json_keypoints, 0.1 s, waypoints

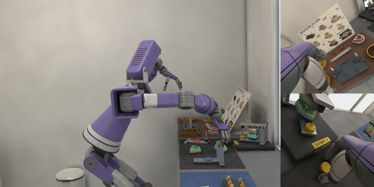R 614 -46 18, 0 0 -100, 42 -91 1, 40, tips 15 20 125, 21 75 126, 4 75 125, -13 75 122. L 319 419 292, 0 0 -100, -100 0 0, 96, tips 15 12 123, 21 -106 124, 4 -106 125, -13 -107 122. Base. Camera 344 -1876 558, -11 99 -12, 99 11 -6
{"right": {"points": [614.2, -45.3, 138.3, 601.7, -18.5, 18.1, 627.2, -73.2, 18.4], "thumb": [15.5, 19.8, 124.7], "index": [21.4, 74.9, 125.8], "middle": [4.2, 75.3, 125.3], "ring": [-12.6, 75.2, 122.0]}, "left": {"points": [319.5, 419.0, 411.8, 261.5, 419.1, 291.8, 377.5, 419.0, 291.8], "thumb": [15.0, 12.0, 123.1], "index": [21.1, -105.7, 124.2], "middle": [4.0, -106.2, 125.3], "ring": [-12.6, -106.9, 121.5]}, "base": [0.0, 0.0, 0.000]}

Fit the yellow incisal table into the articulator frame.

{"right": {"points": [613.7, -45.7, 138.3, 605.9, -27.7, 18.3, 622.8, -63.8, 18.4], "thumb": [15.0, 30.2, 124.7], "index": [21.4, 61.8, 125.8], "middle": [4.2, 65.4, 125.3], "ring": [-12.6, 63.4, 122.0]}, "base": [0.0, 0.4, 0.000]}
